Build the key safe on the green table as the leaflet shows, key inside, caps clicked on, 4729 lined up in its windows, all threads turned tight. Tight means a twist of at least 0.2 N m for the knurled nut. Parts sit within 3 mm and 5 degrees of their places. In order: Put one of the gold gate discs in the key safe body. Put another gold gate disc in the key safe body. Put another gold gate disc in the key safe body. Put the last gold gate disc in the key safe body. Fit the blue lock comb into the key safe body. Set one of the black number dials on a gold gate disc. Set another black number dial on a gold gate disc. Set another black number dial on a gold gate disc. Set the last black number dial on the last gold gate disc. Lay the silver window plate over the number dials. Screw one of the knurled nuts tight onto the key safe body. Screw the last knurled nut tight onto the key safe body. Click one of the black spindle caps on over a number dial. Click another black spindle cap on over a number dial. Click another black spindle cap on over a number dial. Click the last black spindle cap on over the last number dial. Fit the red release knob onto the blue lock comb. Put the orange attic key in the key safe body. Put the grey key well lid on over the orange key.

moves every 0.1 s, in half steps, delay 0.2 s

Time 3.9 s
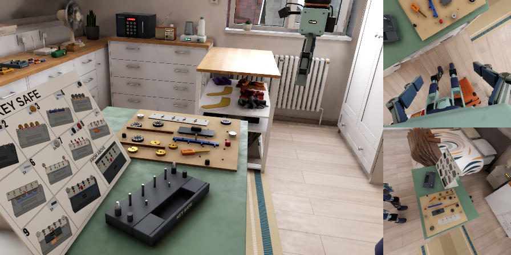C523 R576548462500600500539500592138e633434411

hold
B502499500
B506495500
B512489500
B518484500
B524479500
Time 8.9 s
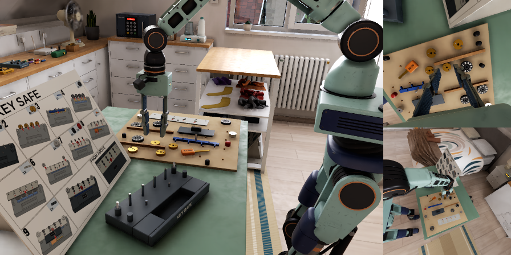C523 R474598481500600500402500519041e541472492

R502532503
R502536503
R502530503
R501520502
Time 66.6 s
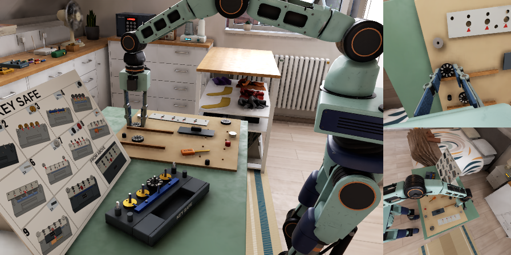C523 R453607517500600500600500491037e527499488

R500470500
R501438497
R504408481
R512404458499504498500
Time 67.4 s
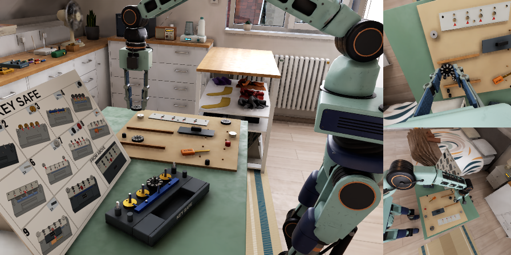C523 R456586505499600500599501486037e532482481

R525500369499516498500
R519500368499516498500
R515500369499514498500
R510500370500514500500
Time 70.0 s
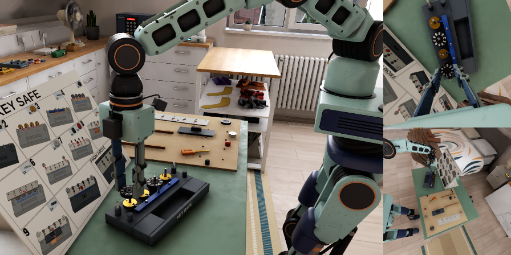C523 R468594395500600500585500447037e544488422

hold
hold
R500510500
R500520500
R500524500
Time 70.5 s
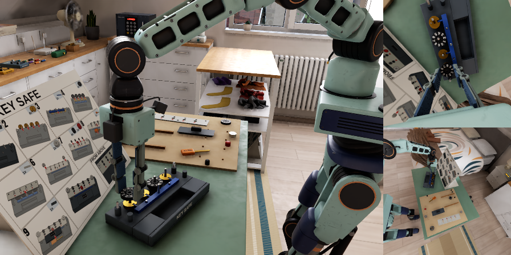C523 R468595395500600500585500447037e544488422

R500520500
R500512500
hold
hold
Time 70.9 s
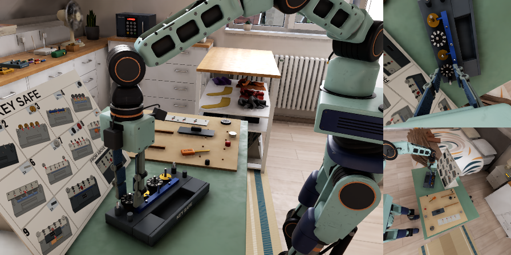C523 R468599396500600500585500447037e543491422

R500500500500500500510
R500500500500500500508
hold
hold
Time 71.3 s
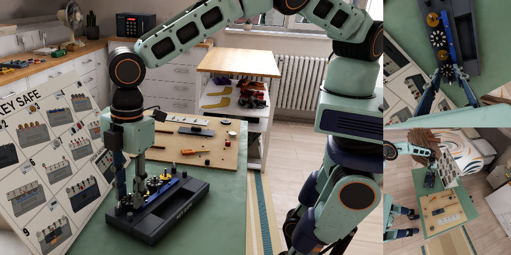C523 R468600396500600500585500447040e543491422

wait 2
R499472503
R499444513500498500500
R497432546500488500500
R496442583502480499500
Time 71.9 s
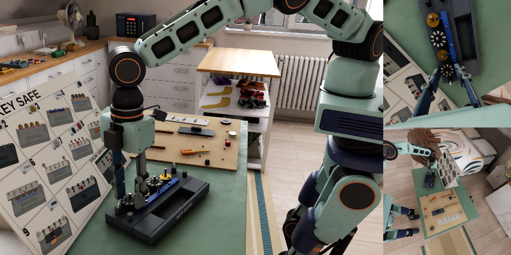C523 R468598396500600500585500447045e543490422

R492464612502472499500
R493488625502468499503
R493500628501468497500
R491500629499468498500
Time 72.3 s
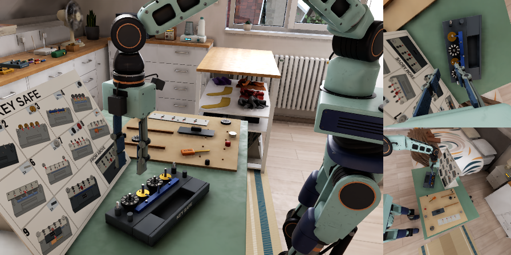C523 R467586408499600500590501456045e545478430

R491500632500468500500
R493500628500468500500
R491500629502468499500
R491500629502468499500
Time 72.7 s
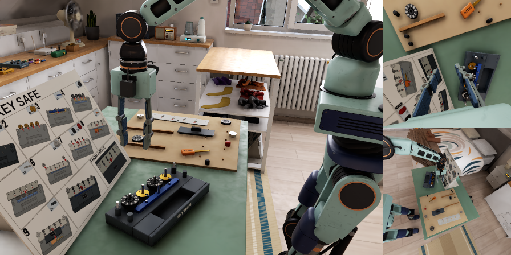C523 R466586440500600500598500482048e542472445

R491500629500468500503
R490502628500468500500
R480512620502470499500
R470524598502474499500
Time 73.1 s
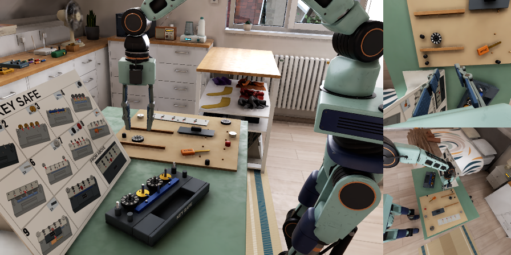C523 R464586464500600500600500504048e539471461

R476542557501484502500
R490554521
R497546499
R499528496
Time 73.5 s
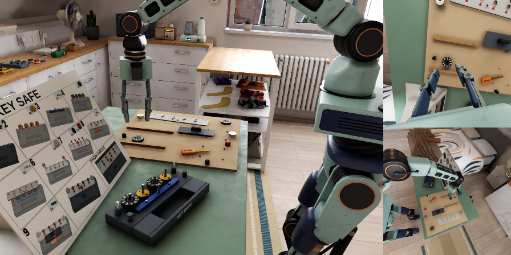C523 R459591488500600500597500525051e534478473

R501510497500500500500
hold
hold
R500500500
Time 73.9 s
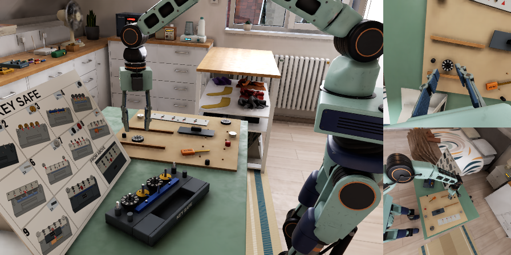C523 R459598488500600500597500525051e532482473

R500504500
R501518502
R502534503
R502536503
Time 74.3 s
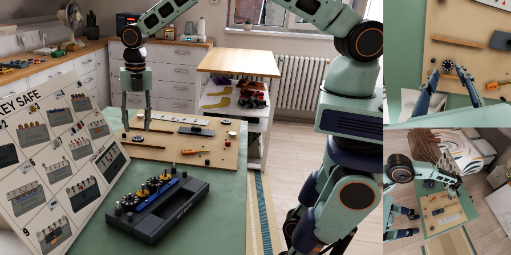C523 R458598488500600500597500525051e532482473

R501532502
R500522500
R500514500
hold
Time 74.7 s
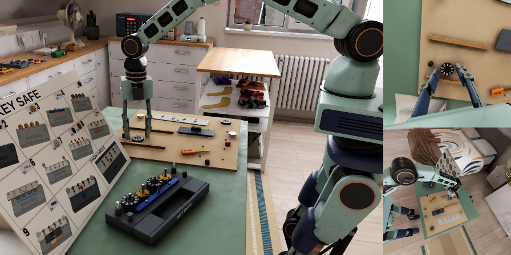C523 R459606489500600500597500525051e530486474

hold
hold
R500500500500500500476
hold
hold
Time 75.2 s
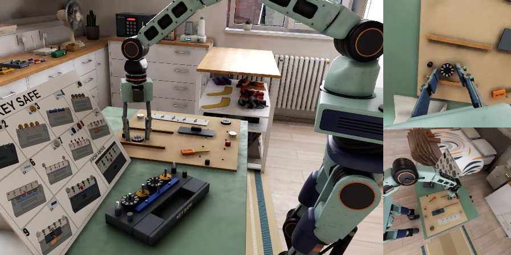C523 R459607489500600500597500525051e530487474

hold
hold
hold
hold
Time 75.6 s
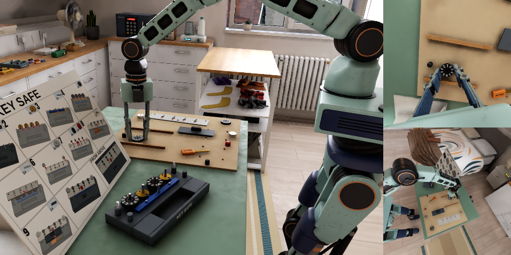C523 R459607489500600500597500525037e530487474

hold
R500474500
R502444499
R507414488
R512406472500506500500
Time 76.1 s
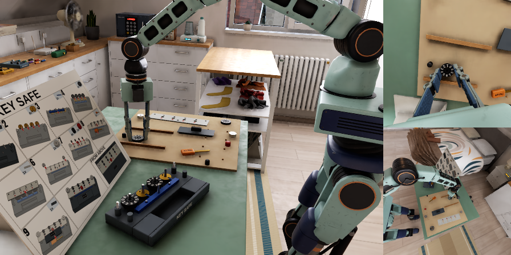C523 R459605489500600500597500525037e530486474

R524428440502522499500
R536462408501536497500
R544486390501542497500
R548496385500542500500
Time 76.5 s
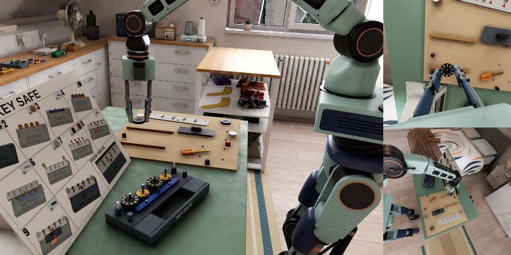C523 R462588482499600500598501518037e537473469

R547500388500540500500
R546500386499540498500
R547500384499540498500
R544500387500540500500
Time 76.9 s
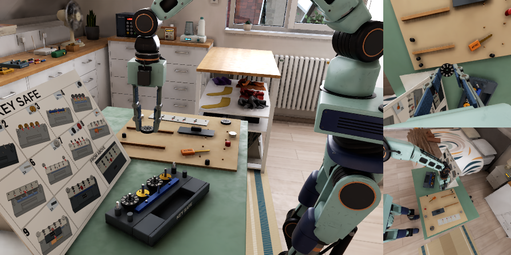C523 R472586459499600501599501487037e544465454

R544502390500540500500
R541504400500536500500
R529516429499526498500
R518528459499514498500
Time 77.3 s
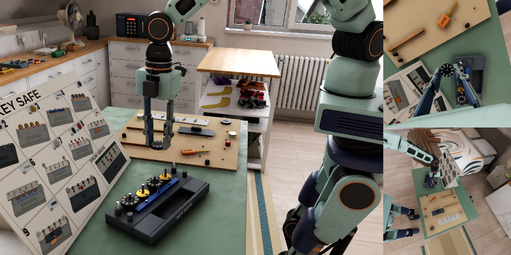C523 R480586437500600501592501462037e552463439

R506528484497506499500
R501520494
hold
hold
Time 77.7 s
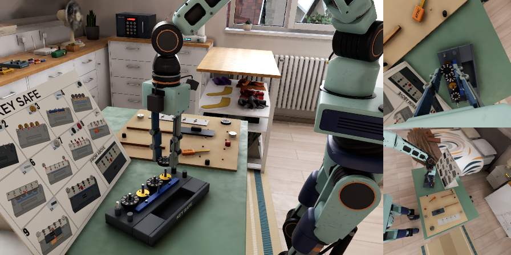C523 R486591423500600500585500447037e553465432

hold
R501508502
R501516502500498500500
R500518500
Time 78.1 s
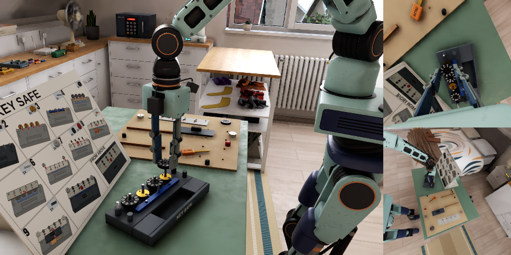C523 R486592423500600500585500447037e553465433

R500514500
R500508500
hold
hold
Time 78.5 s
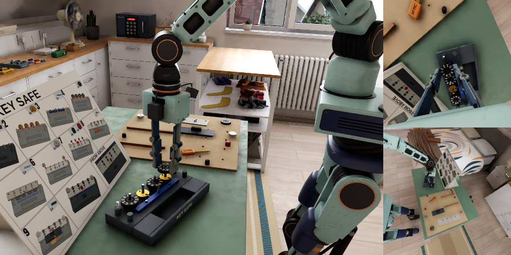C523 R486595423500600500585500447037e552467432

R500510500
R500518500
R500522500
R500520500
R500514500
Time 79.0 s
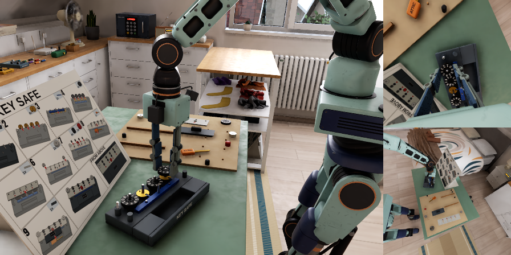C523 R486597423500600500585500447037e551468432

hold
hold
R500500500500500500510
R500500500500500500508
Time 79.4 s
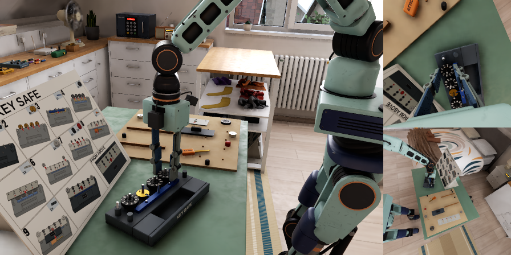C523 R486600423500600500585500447037e550470432

hold
hold
hold
hold
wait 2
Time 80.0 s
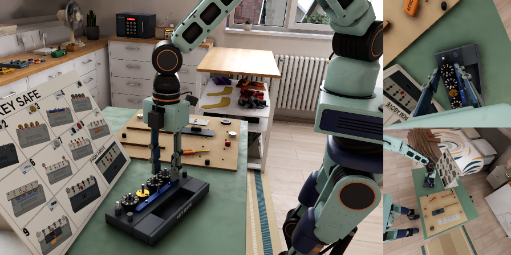C523 R486600423500600500585500447045e550470432

R501474502
R504446509
R519432538500496500500
R532440572502494499500
R543464599502492499500
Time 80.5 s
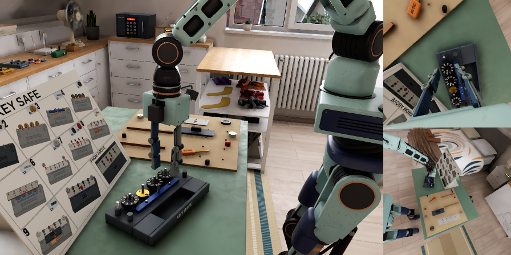C523 R486594424500600500585500447045e552466433

R550488609500492500500
R554500615500492500500
R556500617501490497500
R553500617501490497500
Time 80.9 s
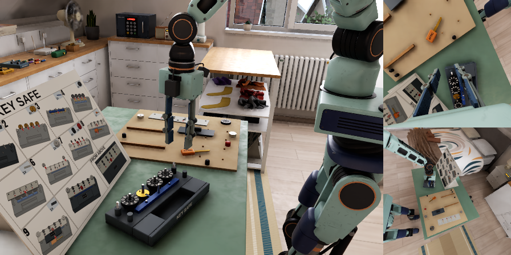C523 R495586443499600500588501452045e558454443

R553502617502492499503
R556502617502492499500
R554500615502492499500
R552500615502492499500
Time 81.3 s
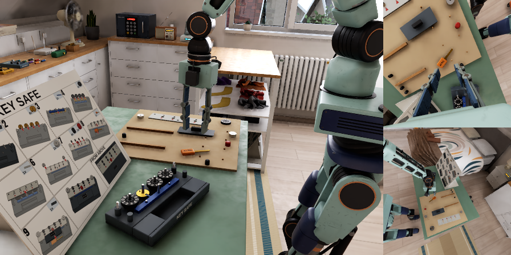C523 R507586468500600500591500458047e562448457

R553500617502492499500
R553500617500490500500
R554500615500490500503
R554500615502492499500
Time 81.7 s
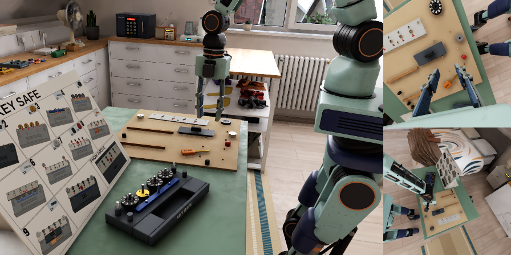C523 R518586493500600500593500464048e565445470

R552502612502492499500
R551516610502492499500
R545530598502492499500
R529544565
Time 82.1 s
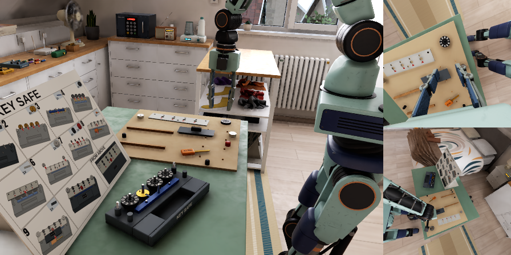C523 R530586518499600500596501471051e568444484

R513550530
R504542509
R501526502
R500510500
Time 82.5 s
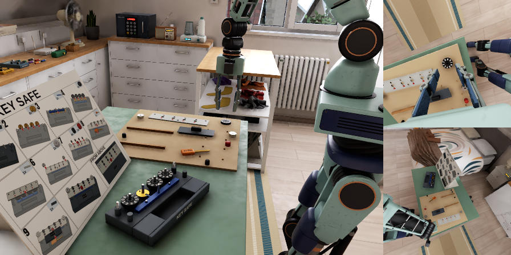C523 R536595533500600500597500474051e564450497

hold
hold
R502518499
R503534501
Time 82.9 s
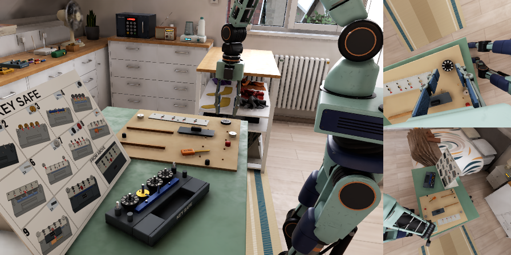C523 R537598533500600500597500474051e563452498

R504538502
R503530501
R502520499
R500512500
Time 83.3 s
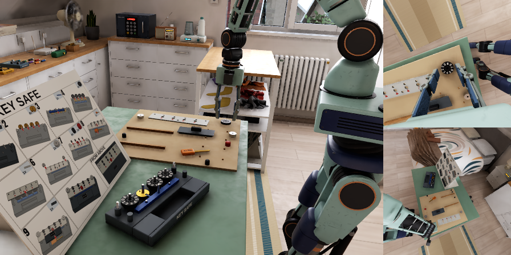C523 R537604534500600500597500474051e560455501

R498506501
hold
hold
R500500500500500500476
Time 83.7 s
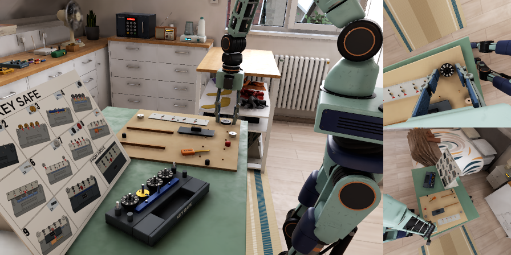C523 R537607534500600500597500474051e559457503

hold
hold
hold
hold
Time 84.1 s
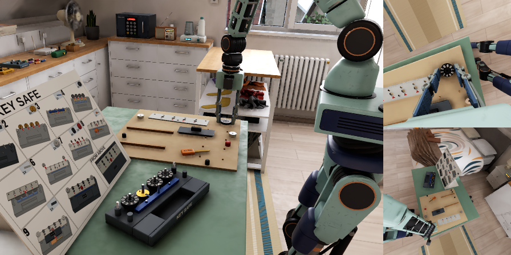C523 R537607534500600500597500474038e559457503

hold
hold
hold
R500468500
R499434496
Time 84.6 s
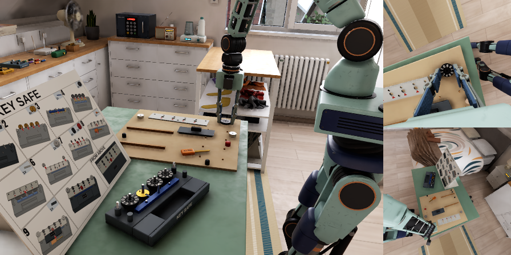C523 R537607534500600500597500474037e559457503

R493410478
R480404456500502500500
R461432422499506498500
R447474393499508498500
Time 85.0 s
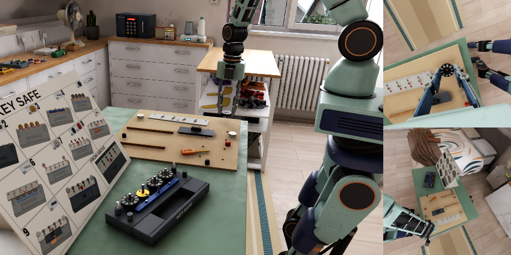C523 R537595532499600500597501474037e564449496

R436496377499508498500
R437500376500508500500
R441500378500508500500
R440500376498508501500
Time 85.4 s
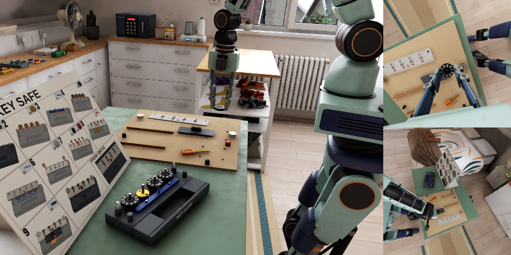C523 R526586511500600501595500469037e566444479

R440500376498508501500
R439500379498508501500
R440500376498508501500
R440500376498508501500
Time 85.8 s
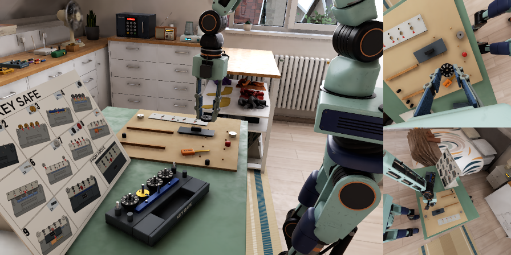C523 R513586485500600501593500463037e563446464

R439500379498508501500
R441500381498508501500
R441500378498508501500
R441500378498508501500
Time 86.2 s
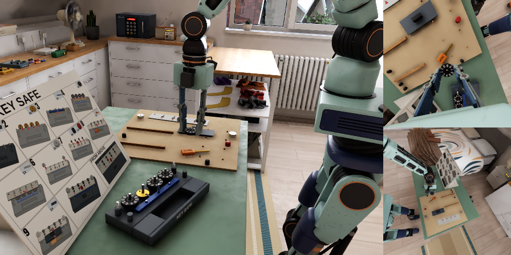C523 R500586458500600501591500458037e559451450

R441500381499508503500
R441500381499508503500
R441498378498508501500
R443502384498506501500
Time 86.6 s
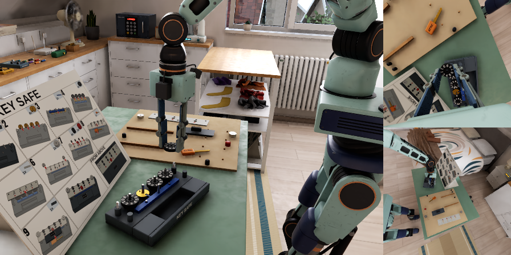C523 R488586432500600501588500452037e555460436

R456516411498504501500
R472528444498504501500
R485528474
R495520493
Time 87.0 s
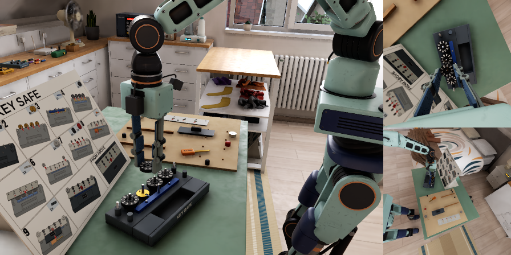C523 R476587408501600501585500448037e550474426

R500510500
hold
hold
hold
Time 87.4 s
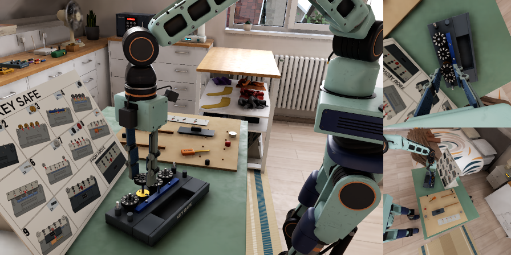C523 R474592404500600500585500447037e548478424

R499508503500498500500
R499516503
R499518503
R500514500
